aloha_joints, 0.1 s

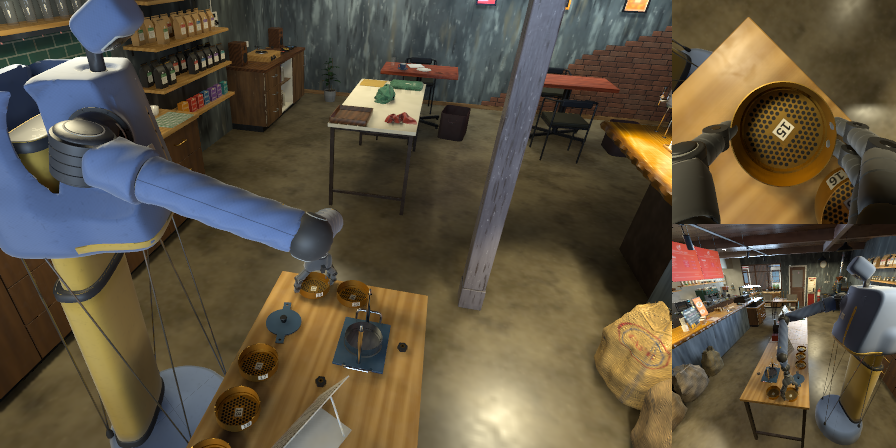R joints 74 15 -112 92 -53 -7 139, 630 106 38, -11 22 -97, 91 41 -1, 122, tips 0 -74 178, 15 70 179, -15 70 179. Torso joints 917. Base. Camera 585 -1206 1146, 8 84 -53, 100 -8 3
[1.285, 0.265, -1.951, 1.597, -0.934, -0.128, 2.433, 0.80, 0.000, -0.074, 0.178, 0.015, 0.070, 0.179, -0.015, 0.070, 0.179, 0.917, 0.000, 0.000, 0.000]

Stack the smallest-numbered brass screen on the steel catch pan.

[1.312, 0.300, -1.931, 1.660, -0.961, -0.151, 2.529, 0.70, 0.000, -0.050, 0.179, 0.015, 0.051, 0.180, -0.015, 0.050, 0.180, 0.918, 0.000, 0.000, 0.000]
